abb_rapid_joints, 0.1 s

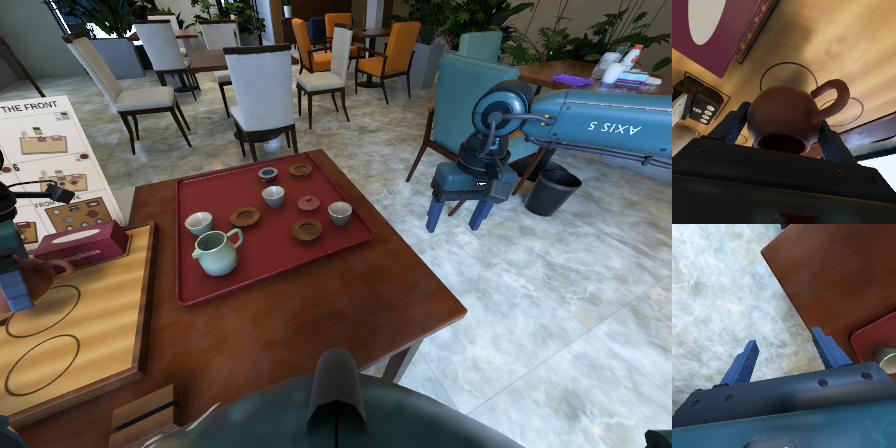R joints 108 48 -106 103 -78 86 -132, 459 -222 856, -1 0 -100, -7 100 0, 74. L joints 120 84 -119 103 -95 109 -20, 333 509 842, -27 21 -94, -60 -80 -1, 88. Torso joints 244. Base. Head 0 43. Camera 112 0 1178, 73 0 -68, 0 -100 0
T_ROB_R: MoveAbsJ [108.4,48.0,-105.9,102.6,-78.4,85.8,-131.6], vmax, fine, tool0;
T_ROB_R: g_MoveTo 74.3;
T_ROB_L: MoveAbsJ [119.9,84.3,-119.0,102.6,-94.5,108.9,-20.2], vmax, fine, tool0;
T_ROB_L: g_MoveTo 88.3;
Set_torso [244.4];
Set_base [0.0,0.0,0.0];
Set_head [0.1,42.9];

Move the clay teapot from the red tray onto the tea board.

T_ROB_L: MoveAbsJ [119.7,84.4,-119.1,102.8,-94.7,108.6,-20.3], vmax, fine, tool0;
T_ROB_L: g_MoveTo 80.0;
Set_head [-0.1,42.8];
